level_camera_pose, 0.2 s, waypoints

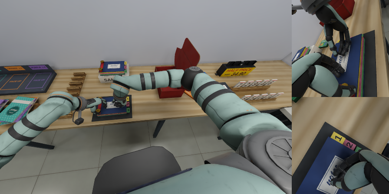R -163 491 293, -77 62 14, 61 78 -12, 5, tips 13 31 105, 18 48 105, 3 49 106. L -232 493 248, 0 100 0, -62 0 -78, 35, tips 19 -16 105, 18 -64 105, 3 -64 105. Base. Camera 545, 3 82 57, 100 -4 0
R459623323423562514561578488005t500500500i500500500m500500500 L442623312500600500438500422035t500500500i500500500m500500500 B500500500

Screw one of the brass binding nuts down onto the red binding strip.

R459625324423562515561579488018t500500499i500501500m499525504 L440623313500600500438499422040t496505500
